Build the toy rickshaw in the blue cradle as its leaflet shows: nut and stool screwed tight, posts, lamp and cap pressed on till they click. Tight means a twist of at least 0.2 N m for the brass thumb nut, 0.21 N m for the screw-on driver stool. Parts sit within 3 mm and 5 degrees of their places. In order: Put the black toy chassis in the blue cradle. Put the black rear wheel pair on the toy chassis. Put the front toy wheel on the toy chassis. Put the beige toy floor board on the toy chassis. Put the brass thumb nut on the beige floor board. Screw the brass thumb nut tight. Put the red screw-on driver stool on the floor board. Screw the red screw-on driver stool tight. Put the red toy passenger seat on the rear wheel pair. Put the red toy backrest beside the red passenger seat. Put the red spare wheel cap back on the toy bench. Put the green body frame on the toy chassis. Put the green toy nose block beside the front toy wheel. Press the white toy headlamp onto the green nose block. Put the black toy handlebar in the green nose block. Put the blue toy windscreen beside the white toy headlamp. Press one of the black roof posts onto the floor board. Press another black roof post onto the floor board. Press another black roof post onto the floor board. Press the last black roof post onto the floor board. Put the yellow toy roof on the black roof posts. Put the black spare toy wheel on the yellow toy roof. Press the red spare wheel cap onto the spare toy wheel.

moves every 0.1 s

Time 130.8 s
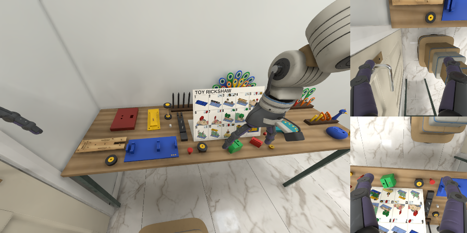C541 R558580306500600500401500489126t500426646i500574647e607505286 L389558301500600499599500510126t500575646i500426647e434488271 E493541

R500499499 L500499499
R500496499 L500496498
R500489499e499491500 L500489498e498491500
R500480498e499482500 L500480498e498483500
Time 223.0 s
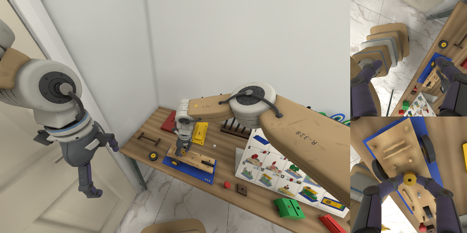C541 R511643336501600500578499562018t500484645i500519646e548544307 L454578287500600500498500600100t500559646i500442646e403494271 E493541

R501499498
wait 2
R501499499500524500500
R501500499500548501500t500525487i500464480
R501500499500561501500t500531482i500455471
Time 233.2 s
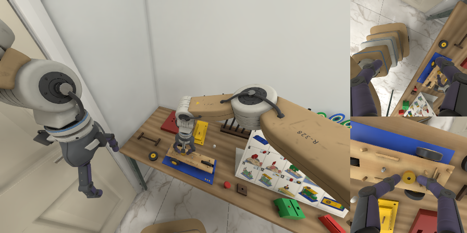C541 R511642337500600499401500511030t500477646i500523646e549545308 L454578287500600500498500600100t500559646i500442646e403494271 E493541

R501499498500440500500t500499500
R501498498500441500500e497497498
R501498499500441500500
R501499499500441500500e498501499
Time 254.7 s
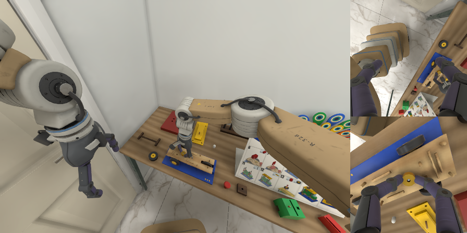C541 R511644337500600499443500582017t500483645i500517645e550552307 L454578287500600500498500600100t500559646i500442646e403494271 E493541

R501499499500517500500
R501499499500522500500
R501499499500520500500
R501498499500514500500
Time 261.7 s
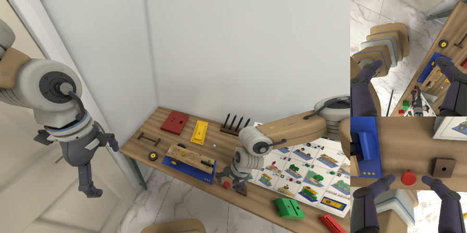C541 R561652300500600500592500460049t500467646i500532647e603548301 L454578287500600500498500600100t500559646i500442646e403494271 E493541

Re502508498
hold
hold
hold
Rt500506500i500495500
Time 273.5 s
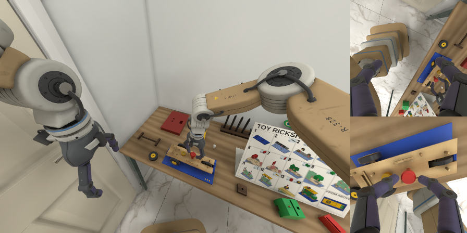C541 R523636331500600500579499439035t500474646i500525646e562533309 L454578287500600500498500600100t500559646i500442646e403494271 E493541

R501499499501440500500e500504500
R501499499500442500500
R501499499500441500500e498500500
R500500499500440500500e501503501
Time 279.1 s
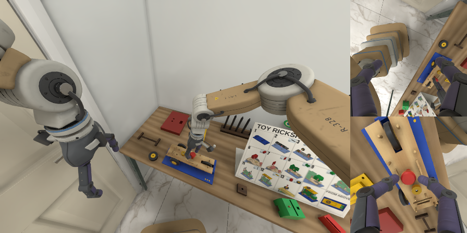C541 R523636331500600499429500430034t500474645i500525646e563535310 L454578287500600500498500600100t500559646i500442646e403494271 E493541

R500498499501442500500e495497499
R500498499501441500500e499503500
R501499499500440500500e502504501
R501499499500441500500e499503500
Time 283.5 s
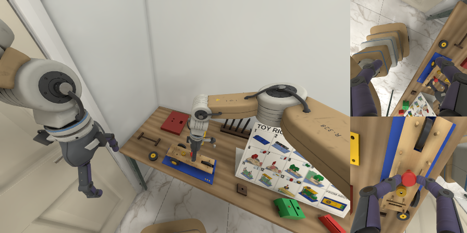C541 R523638331500600500477500403023t500481645i500520646e566545310 L454578287500600500498500600100t500559646i500442646e403494271 E493541

R500499499500561500500e497501500
R500499499500561500500e497502500
R500499499500561500500e499501499
R500499499500561501500e500500500
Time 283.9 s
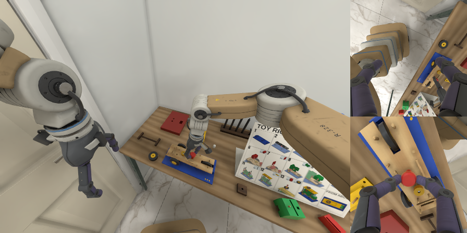C541 R523638331500600500412500453023t500480645i500519646e566545310 L454577287500600500498500600100t500559646i500442646e403494271 E493541

R500499499500562501500e500501500
R500500499500560500500e497501500
R500499499500561500500e498502500
R500499499500561500500e498501500
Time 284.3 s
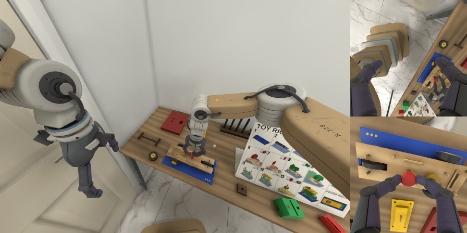C541 R523638331500600500407500536023t500480645i500519646e566545310 L454578287500600500498500600100t500559646i500442646e403494271 E493541

R500499499500562501500e500499500
R501499499500561500500
R501499499500547500500t500517493i500474489
R501499499500525500500t500499500i500499500
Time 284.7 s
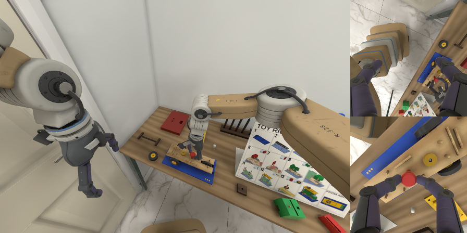C541 R523638331500600500462500592023t500480645i500520646e567547310 L454577287500600500498500600100t500559646i500442646e403494271 E493541

R501499499500503500500t500498500i500502500
R501498498500489500500t500497500i500503500e498494500
R500496498500474500500
R500493498500457500500
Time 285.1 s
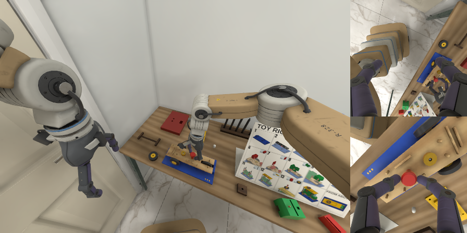C541 R523638331500600500452500588030t500477645i500523646e566545310 L454577287500600500498500600100t500559646i500442646e403494271 E493541

R500493498500445500500t500501500
R500495499500441501500t500501500
R500497499500441501500e495486500
R501498499500441500500t500499500i500501500
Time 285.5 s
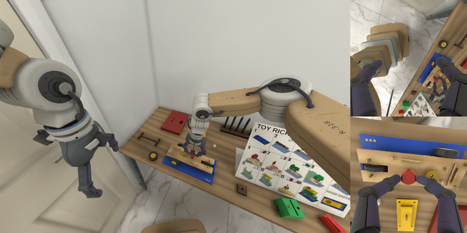C541 R523636331499600500404499526029t500477645i500523646e566540310 L454577287500600500498500600100t500559646i500442646e403494271 E493541

R501498499501442500500t500498501i500502500
R500499499501441500500t500497501
R500499499500441500500
R500498499500440500500
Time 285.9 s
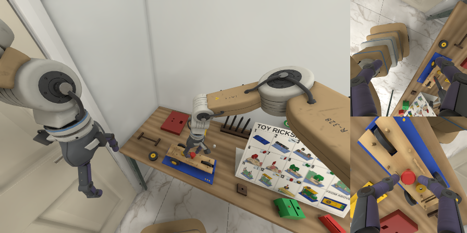C541 R523636331500600500415500447033t500475646i500525646e563535310 L454577287500600500498500600100t500559646i500442646e403494271 E493541

R500498499500440500500e497497500
R500499499500442500500
R501499499500441500500e498501500
R501498499501441500500e499501500
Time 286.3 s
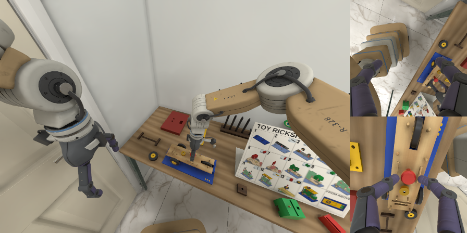C541 R523636331500600499483499401034t500474646i500525646e562534309 L454578287500600500498500600100t500559646i500442646e403494271 E493541

R501499498501441500500e499502500
R500499499500441500500e497502500
R500499499500440500500e498502500
R500498499500441500500e499503500
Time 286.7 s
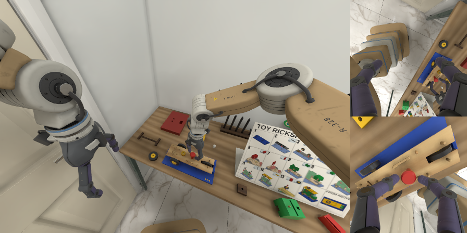C541 R523637331500600499562499421034t500474646i500525646e562534309 L454578287500600500498500600100t500559646i500442646e403494271 E493541

R501498499501441500500
R501499499501441500500e499500500
R500499499500440500500e500502501
R500499499500441500500
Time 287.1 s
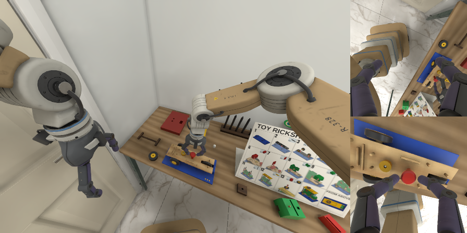C541 R523636331501600500600499494034t500474646i500525646e562534309 L454578287500600500498500600100t500559646i500442646e403494271 E493541

R501500499500441500500e499502500
R501501498500441500500
R500503498500442500500
R500503499500441500500
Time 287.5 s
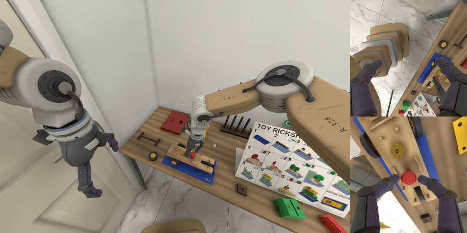C541 R523637331501600500572500570034t500474646i500525646e561532309 L454577287500600500498500600100t500559646i500442646e403494271 E493541

R500502499500453500500
R501500499500475500500
hold
hold
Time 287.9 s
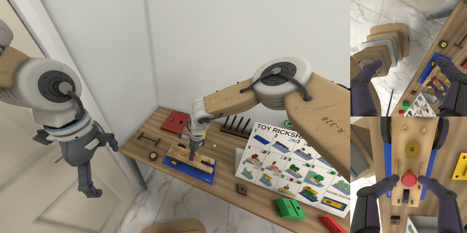C541 R523638331501600500536500593034t500474646i500525646e559531309 L454577287500600500498500600100t500559646i500442646e403494271 E493541

hold
Rt500504500i500496500
hold
Rt500504500
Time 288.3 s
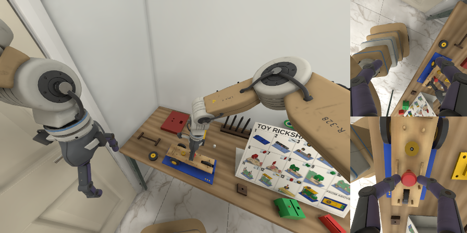C541 R523638331501600500537500593028t500478646i500523646e559531309 L454577287500600500498500600100t500559646i500442646e403494271 E493541

Rt500504500i500499500
Rt500505499i500492498
Rt500518493i500473489
Rt500529485i500458476
Rt500532482i500455471
R500499499500512501500t500533482i500454471
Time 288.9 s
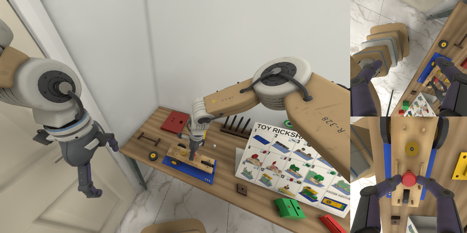C541 R523638331500600500538500593023t500481645i500520646e559531309 L454577287500600500498500600100t500559646i500442646e403494271 E493541

R500499499500535501500
R500499499500553500500
R501499499500560500500
R501499499500561500500
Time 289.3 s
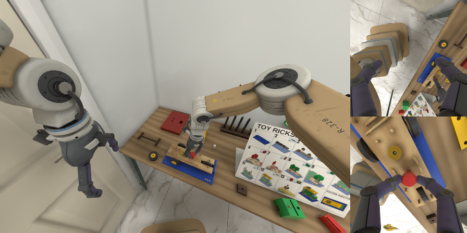C541 R523638331500600500589500545023t500481645i500520646e562535309 L454577287500600500498500600100t500559646i500442646e403494271 E493541

R501499499500561500500
R501500499500562500500
R501500499500561500500
R501499499500560500500
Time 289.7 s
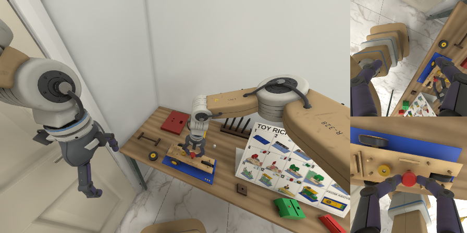C541 R523638331500600500592500461023t500481645i500520646e565540310 L454577287500600500498500600100t500559646i500442646e403494271 E493541

R501499499500560500500
R501499499500561500500
R501499499500561500500e500508500
R501499499500560500500
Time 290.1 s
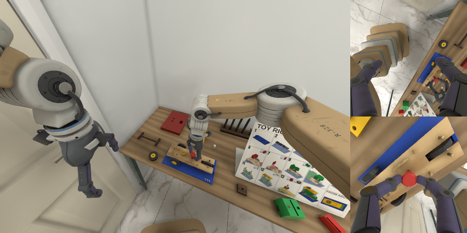C541 R523638331500600500530500405023t500481645i500520646e566545310 L454577287500600500498500600100t500559646i500442646e403494271 E493541

R501500499500560500500e498501500
R501499499500560500500e498499500
R501499498500559500500e499500500
R501499498500560500500e499500500
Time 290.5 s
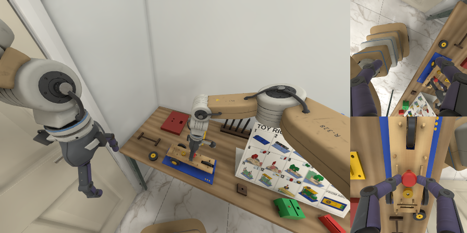C541 R523639331500600500448500414023t500481645i500520646e566546310 L454578287500600500498500600100t500559646i500442646e403494271 E493541

R501499498500561500500e499501500
R500499498500560500500e498501500
R500499498500562501500e501502500
R500499498500561501500e501502500
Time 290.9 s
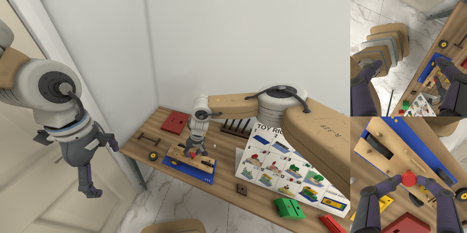C541 R523639331499600500401499484023t500481645i500520646e567546310 L454578287500600500498500600100t500559646i500442646e403494271 E493541

R500499499500561500500e497500500
R500499499500560500500e497499500
R500499499500560500500e498500500
R500499499500560501500e500501500
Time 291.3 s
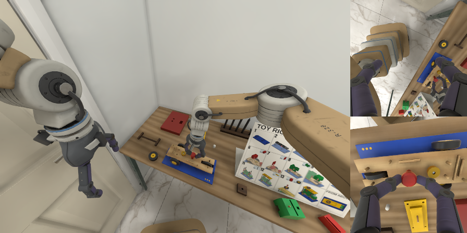C541 R523639331500600500422500563023t500481645i500520646e567545310 L454577287500600500498500600100t500559646i500442646e403494271 E493541

R500499499500561500500e497502500
R500499499500549500500t500517493i500474489
R500499499500526500500t500501500i500499500
R500499499500503500500t500498500i500502500
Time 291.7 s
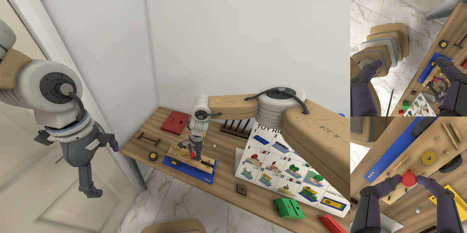C541 R523639331500600500466500594025t500479646i500521646e567547310 L454578287500600500498500600100t500559646i500442646e403494271 E493541

R500498499500489500500t500497500i500503500
R500496499500474500500i500502500
R501493499500457501500
R501493499500446500500e496485500
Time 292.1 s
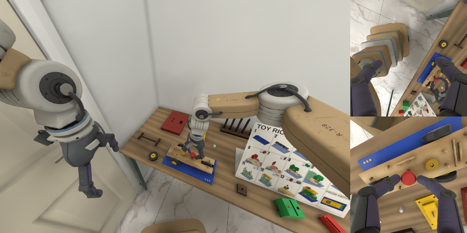C541 R523638331499600500429500571030t500477645i500523646e567545310 L454578287500600500498500600100t500559646i500442646e403494271 E493541

R500495499500442500500e493484500
R500497499500440500500t500499500i500501500e492486500
R501498499500440500500t500498500i500502500
R500498499500440500500
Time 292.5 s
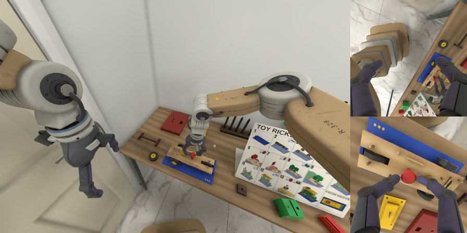C541 R523637331500600499400500495032t500476645i500524646e565539310 L454578287500600500498500600100t500559646i500442646e403494271 E493541

R500500498500441500500t500498501
R500498499500441500500
R501498499500441500500i500500501
R500498499500441500500e495498499
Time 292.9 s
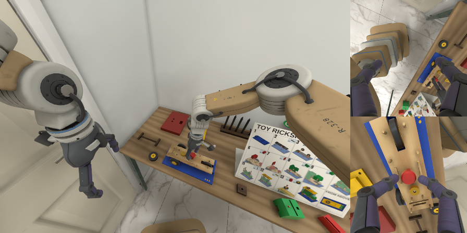C541 R523637331500600499438500422035t500474646i500525646e562535310 L454578287500600500498500600100t500559646i500442646e403494272 E493541

R500499499501441500500e499502500
R501499499501441500500e499501500
R501498499500442500500e498500500
R501499499500441500500e499502500
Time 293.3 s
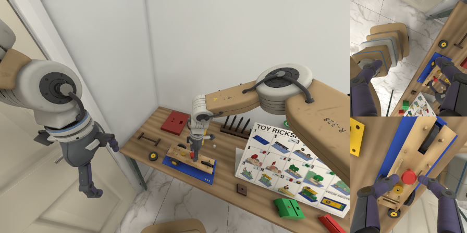C541 R523637331501600499517499401035t500474646i500525647e562534309 L454578287500600500498500600100t500559646i500442646e403494271 E493541

R500499498500441500500e499503500
R500498499501441500500e499500500
R500498499501440500500e499500500
R501499499500441500500e499500500
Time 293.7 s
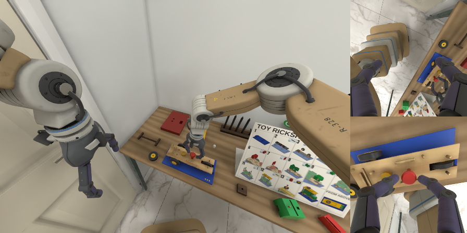C541 R523637331501600501584500446035t500474646i500525647e562534309 L454578287500600500498500600100t500559646i500442646e403494271 E493541

R501499499500441500500e500502500
R501499499500440500500e500504500
R501499498500441500500
R500500499500440500500e500501501
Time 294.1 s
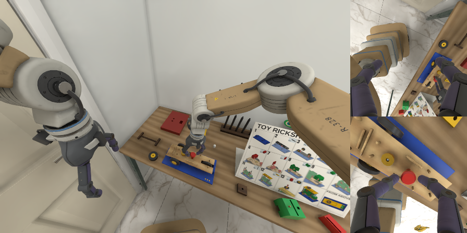C541 R523636331500600500596500527035t500474646i500525647e562534309 L454577287500600500498500600100t500559646i500442646e403494271 E493541

R500501499501441500500
R500503499500441500500
R500503499500441500500
R500502499500453501500
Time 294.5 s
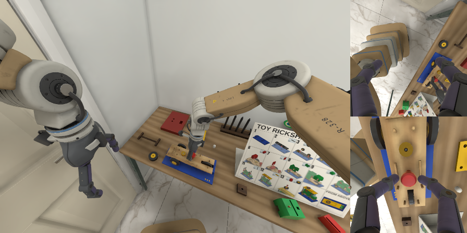C541 R523639331500600500546500589035t500474646i500525647e560533309 L454578287500600500498500600100t500559646i500442646e403494271 E493541

R501500499500475501500
hold
hold
hold
Rt500506500i500494500
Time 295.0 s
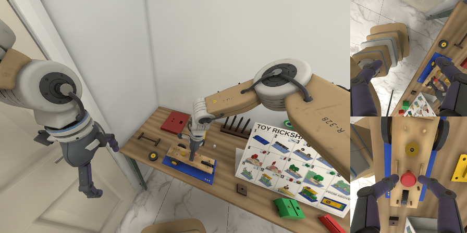C541 R523639331499600500534500594035t500474646i500525647e560532309 L454578287500600500498500600100t500559646i500442646e403494271 E493541

hold
Rt500506500i500494500
Rt500502499i500498499
Rt500514495i500480492
Rt500526487i500463480
Rt500535481i500453469
